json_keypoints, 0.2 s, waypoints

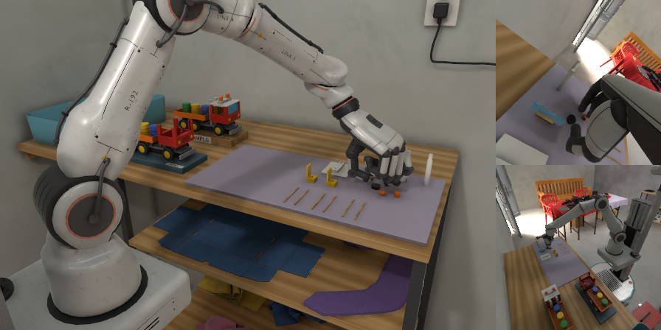R 631 -321 23, 0 0 -100, 4 -100 0, 17, tips 25 39 155, 24 94 157, 9 62 106, -14 58 93, -30 55 85. Base. Camera -258 -545 465, 76 51 -40, 55 -84 -3
{"arm": {"points": [630.7, -320.8, 143.1, 629.9, -302.1, 23.1, 631.5, -339.2, 23.1], "thumb": [24.6, 39.4, 154.7], "index": [24.3, 93.5, 156.8], "middle": [9.3, 62.2, 105.7], "ring": [-14.1, 57.5, 93.5], "little": [-30.0, 55.5, 84.7]}, "base": [0.0, 0.0, 0.000]}

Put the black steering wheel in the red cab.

{"arm": {"points": [631.2, -320.2, 143.4, 629.9, -302.3, 23.4, 631.3, -338.8, 23.5], "thumb": [24.7, 39.5, 154.7], "index": [24.2, 93.6, 156.7], "middle": [9.2, 62.2, 105.8], "ring": [-14.2, 57.5, 93.6], "little": [-29.6, 55.6, 84.8]}, "base": [0.0, -0.2, 0.000]}
